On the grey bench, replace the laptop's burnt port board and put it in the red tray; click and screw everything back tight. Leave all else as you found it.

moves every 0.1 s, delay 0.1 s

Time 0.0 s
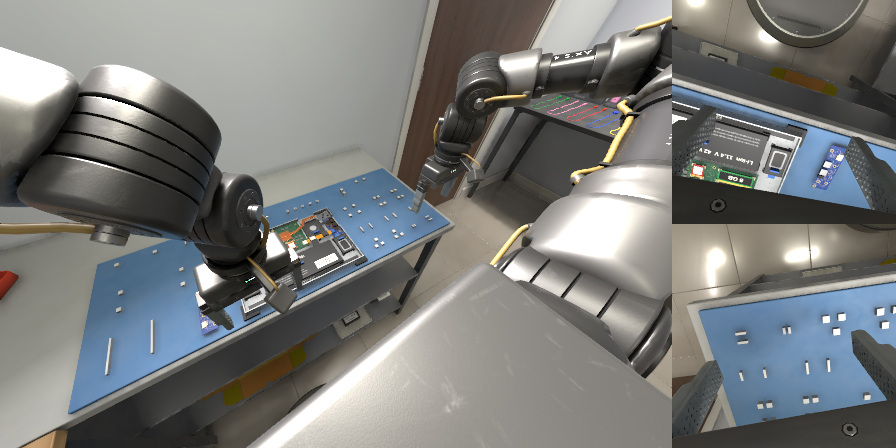C547 R567605367500600500417500444110e613514333 L472592289500600500417500444110e420493267 E466547

hold
B500500498
B500500492
B500500484
B500500476
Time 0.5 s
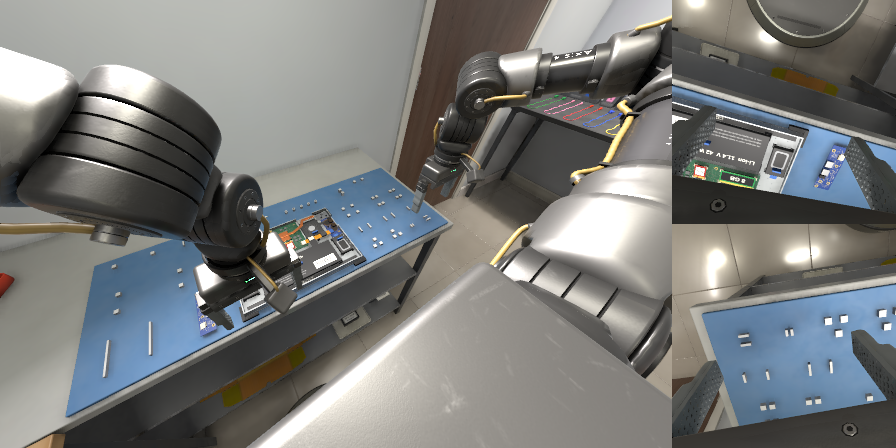C547 R567605367500600500417500444110e613514333 L472592289500600500417500444110e421493267 E466547

B500500469
R501500499 B500500462
R501500499 B500500456
B500500449
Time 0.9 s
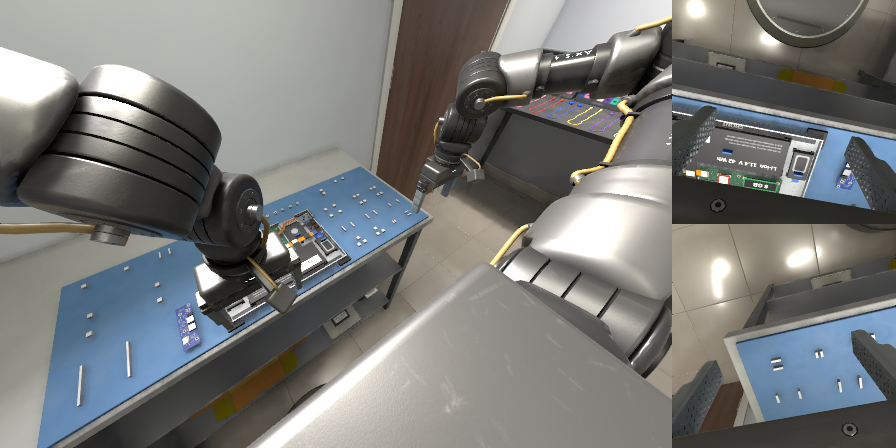C547 R567605367500600500417500444110e611514334 L472592289500600500417500444110e420493265 E466547

R501500500 L501500500 B500500442
B500500437
B500500433
R501500499 B500500429
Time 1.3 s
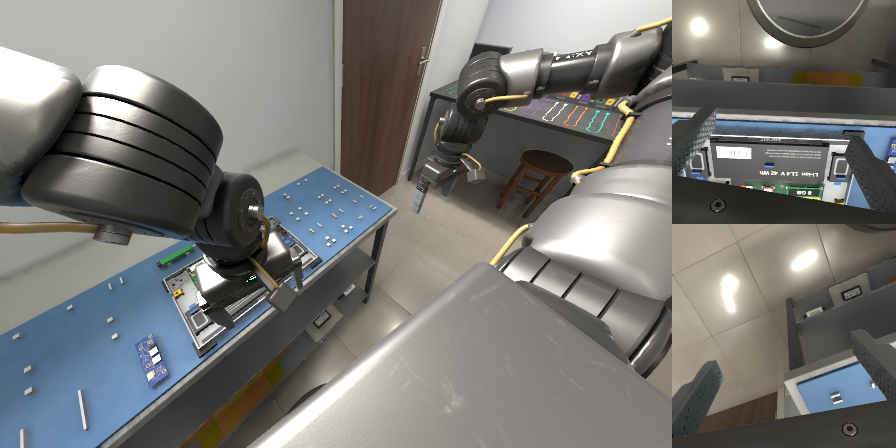C547 R567605367500600500417500444110e611514335 L472592289500600500417500444110e420493265 E466547

B500500424
B500500421
B500500418
B500500417
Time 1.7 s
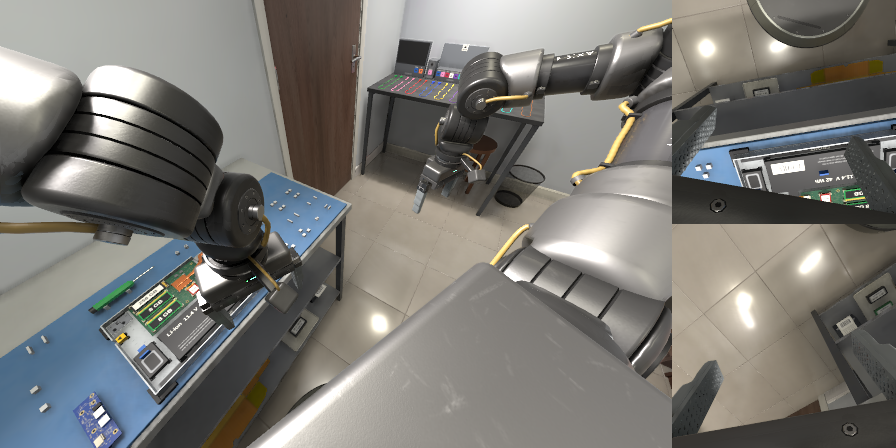C547 R568605367500600500417500444110e610515335 L472592289500600500417500444110e419493264 E466547

B500500416
R500499499 B500500416
B500500416
B500500418
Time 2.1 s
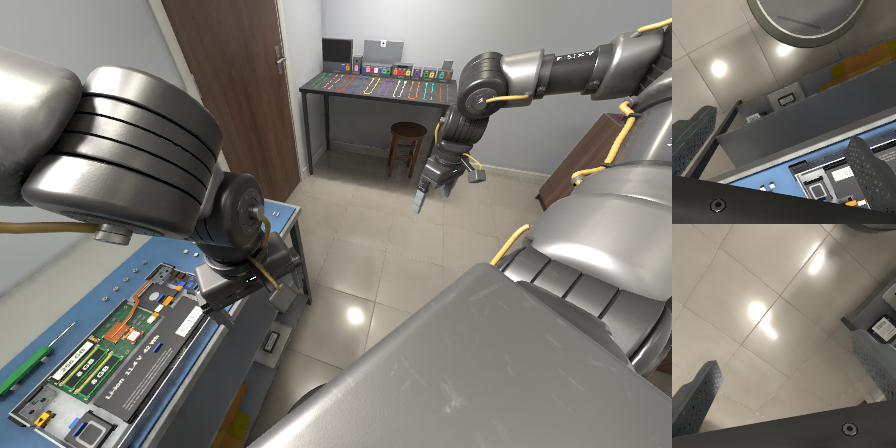C547 R568605367500600500417500444110e614515332 L472592289500600500417500444110e421493267 E466547

B500500419
B500500422
B500500426
B500500430
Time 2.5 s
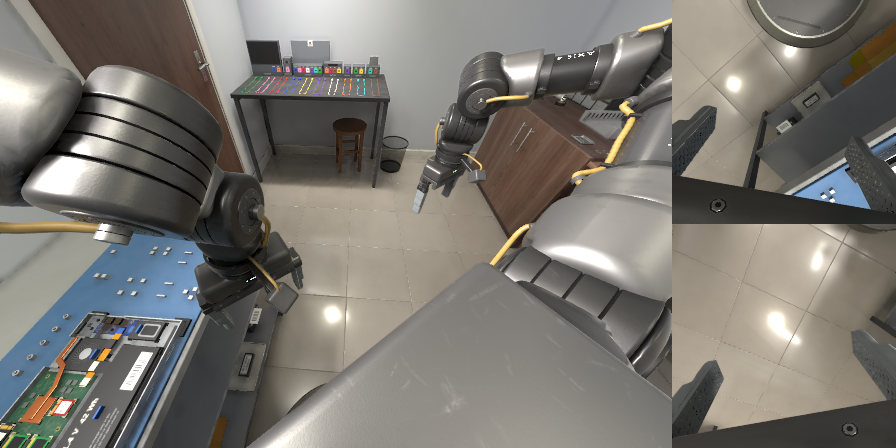C547 R568605367500600500417500444110e611515335 L472592289500600500417500444110e419493264 E466547

B500500435
R499499500 B500500440
B500500445
R499500500 B500500452
